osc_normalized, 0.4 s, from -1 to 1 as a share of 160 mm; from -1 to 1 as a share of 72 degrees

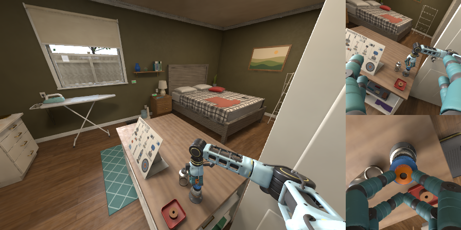R 461 -321 940, -1 0 -100, -93 36 1, 20, tips 19 -18 130, 19 19 131, -19 5 125, -19 -5 126. L 380 182 1380, 41 -87 -27, -83 -48 28, 112, tips 19 66 131, 19 -66 131, -19 -66 131, -19 66 131. Base. Camera 137 -40 1516, 82 -39 -42, -43 -90 0

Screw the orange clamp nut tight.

[0.055, -0.060, 0.006, 0.001, 0.001, -0.590, 0.91, 0.000, 0.000, 0.000, 0.000, 0.000, 0.000, 0.000, 0.000, 0.000, 0.000, 0.000, 0.000, 0.000, 0.000, 0.000, 0.000, 0.000, 0.000, -1.00, 0.000, 0.000, 0.000, 0.000, 0.000, 0.000, 0.000, 0.000, 0.000, 0.000, 0.000, 0.000, 0.000, 0.000, 0.000]
